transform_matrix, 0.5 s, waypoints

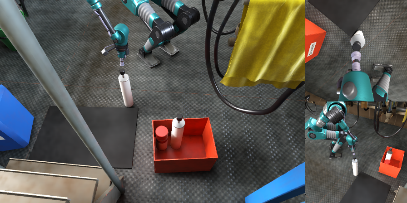R 247 -452 360, 7 -18 -98, -98 -19 -4, 40. Camera 988 -815 1155, -46 35 -82, 63 78 -3
matrix: 0.179 -0.981 0.071 0.247 -0.966 -0.189 -0.176 -0.452 0.186 -0.037 -0.982 0.360; gripper: 0.040

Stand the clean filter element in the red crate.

matrix: 0.180 -0.981 0.071 0.247 -0.966 -0.190 -0.177 -0.459 0.187 -0.037 -0.982 0.328; gripper: 0.000
